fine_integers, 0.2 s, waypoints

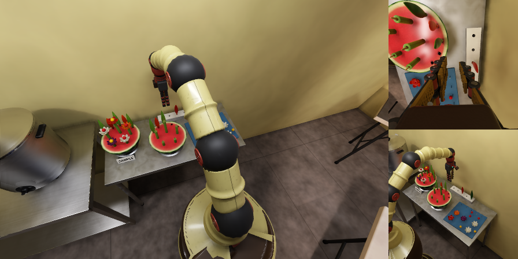R 742 -157 270, -1 0 -100, 94 -34 -1, 24. Camera 38 146 982, 47 -36 -80, -60 -80 0
74210,-15676,27014,-25604,-18060,67,2442

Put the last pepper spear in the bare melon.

76137,-20296,23899,-25730,-18037,-49,2442
